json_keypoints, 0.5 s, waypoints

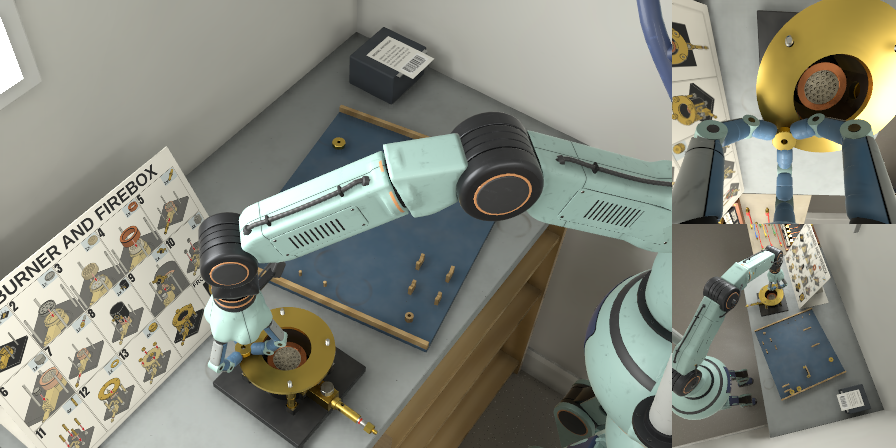R 469 465 97, 0 0 -100, -89 46 0, 19, tips 0 -17 132, 16 7 132, -15 9 132. Base. Camera -48 901 1229, 39 -49 -78, -79 -61 0
{"arm": {"points": [469.0, 465.1, 217.2, 486.2, 456.5, 97.2, 451.9, 474.4, 97.2], "thumb": [0.0, -17.3, 131.9], "index": [15.6, 7.4, 132.0], "middle": [-14.7, 9.4, 131.7]}, "base": [0.0, 0.0, 0.000]}

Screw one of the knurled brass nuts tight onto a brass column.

{"arm": {"points": [468.5, 465.3, 217.2, 468.0, 453.5, 97.2, 470.0, 477.3, 97.3], "thumb": [0.0, -11.1, 128.0], "index": [7.2, 4.4, 126.7], "middle": [-6.7, 3.7, 126.7]}, "base": [0.1, 0.0, 0.000]}
